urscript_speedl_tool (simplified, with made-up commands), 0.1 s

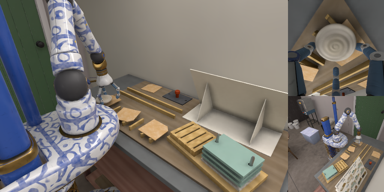R -225 513 950, 11 99 1, 48 -6 88, 98, tips 0 -63 146, 51 31 147, -42 24 147. Base. Camera 1360, -2 47 88, 100 4 0

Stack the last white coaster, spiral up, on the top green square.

speedl(in_tool([-0.229, -0.051, -0.016, 0.00, 0.00, 0.00]), a=5)
rq_move(106)
set_thumb([0.000, 0.013, 0.004])
set_index([-0.024, -0.016, -0.001])
set_middle([0.027, -0.010, 0.000])
set_base([0.000, 0.000, 0.00])
